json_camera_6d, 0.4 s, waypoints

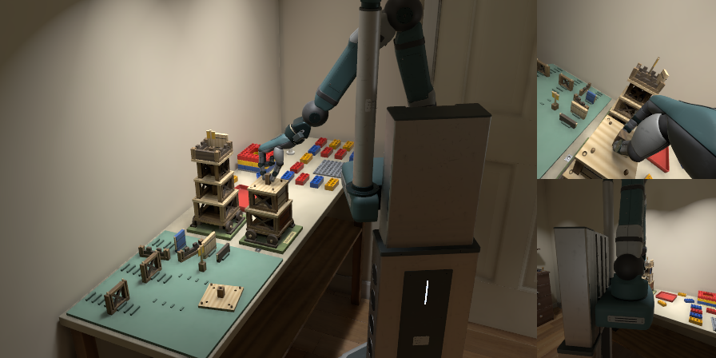R -2 -8 1664, -13 97 22, -90 -21 39, 3, tips 15 32 125, 16 56 126, 6 45 62. Base. Camera 931, -3 -90 -44
{"arm": {"position": [-0.002, -0.008, 1.664], "rotation": [-0.421, 0.146, -0.895, -0.897, -0.211, 0.388], "gripper": 0.003, "thumb": [0.015, 0.032, 0.125], "index": [0.016, 0.056, 0.126], "middle": [0.006, 0.045, 0.062]}, "base": [0.000, 0.000, 0.000]}

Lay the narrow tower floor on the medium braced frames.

{"arm": {"position": [-0.002, -0.006, 1.665], "rotation": [-0.425, 0.141, -0.894, -0.895, -0.213, 0.392], "gripper": 0.007, "thumb": [0.015, 0.029, 0.125], "index": [0.016, 0.059, 0.126], "middle": [0.006, 0.045, 0.062]}, "base": [0.000, 0.000, 0.000]}
